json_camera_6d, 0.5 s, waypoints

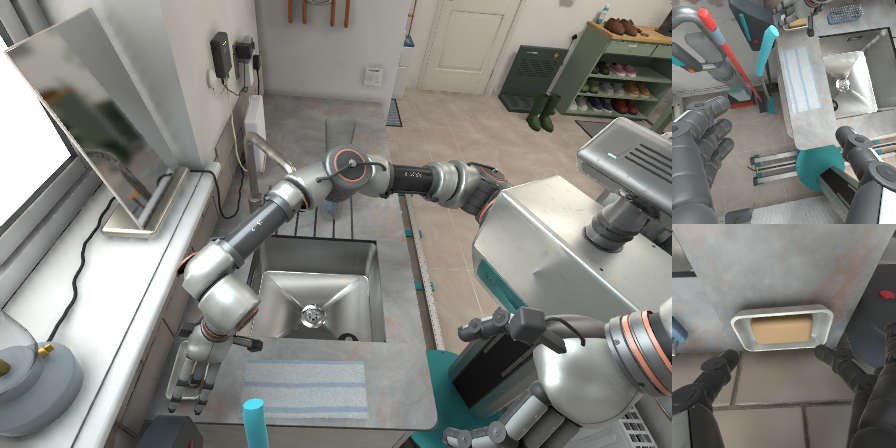R -285 277 687, -49 62 61, 5 72 -69, 74, tips 0 -54 146, 23 94 136, 0 37 146, -23 94 135. L 150 175 365, -57 47 67, 25 -68 69, 103, tips 0 62 145, 23 -59 147, 0 -59 147, -23 -59 147. Base. Camera 780, 7 -70 -71
{"right": {"position": [-0.285, 0.277, 0.687], "rotation": [0.869, 0.314, 0.382, 0.046, 0.718, -0.695], "gripper": 0.074, "thumb": [0.000, -0.054, 0.146], "index": [0.023, 0.094, 0.136], "middle": [0.000, 0.037, 0.146], "ring": [-0.023, 0.094, 0.135]}, "left": {"position": [0.150, 0.175, 0.365], "rotation": [-0.782, -0.560, -0.275, 0.246, -0.682, 0.689], "gripper": 0.103, "thumb": [0.000, 0.062, 0.145], "index": [0.023, -0.059, 0.147], "middle": [0.000, -0.059, 0.147], "ring": [-0.023, -0.059, 0.147]}, "base": [0.000, 0.000, 0.000]}

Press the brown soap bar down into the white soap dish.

{"right": {"position": [-0.227, 0.220, 0.647], "rotation": [0.872, 0.311, 0.378, 0.044, 0.719, -0.694], "gripper": 0.090, "thumb": [0.000, -0.057, 0.145], "index": [0.023, 0.102, 0.129], "middle": [0.000, 0.055, 0.146], "ring": [-0.023, 0.102, 0.130]}, "left": {"position": [0.149, 0.175, 0.365], "rotation": [-0.782, -0.560, -0.275, 0.246, -0.682, 0.689], "gripper": 0.104, "thumb": [0.000, 0.062, 0.145], "index": [0.023, -0.060, 0.147], "middle": [0.000, -0.060, 0.147], "ring": [-0.023, -0.060, 0.147]}, "base": [0.000, 0.000, 0.000]}
